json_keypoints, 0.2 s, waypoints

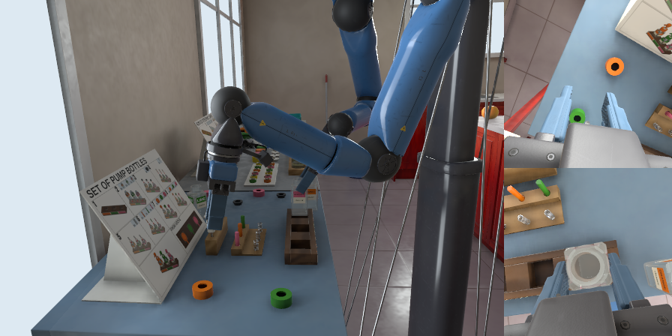R 254 -181 130, 51 -15 -85, -27 -96 0, 51. L 553 216 212, 21 0 -98, 0 -100 0, 40. Base. Camera 584 927 499, -15 -95 -26, -98 17 -5
{"right": {"points": [193.3, -163.7, 232.1, 264.1, -146.9, 130.2, 244.5, -215.5, 130.2]}, "left": {"points": [528.1, 216.3, 328.9, 553.3, 185.9, 211.7, 553.2, 246.2, 211.5]}, "base": [0.0, 0.0, 0.000]}

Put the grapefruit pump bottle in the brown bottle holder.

{"right": {"points": [193.5, -163.7, 232.4, 262.9, -151.8, 130.5, 246.1, -210.4, 130.5]}, "left": {"points": [528.8, 215.9, 329.1, 553.9, 185.5, 211.9, 553.8, 245.8, 211.7]}, "base": [-0.3, 0.3, 0.000]}
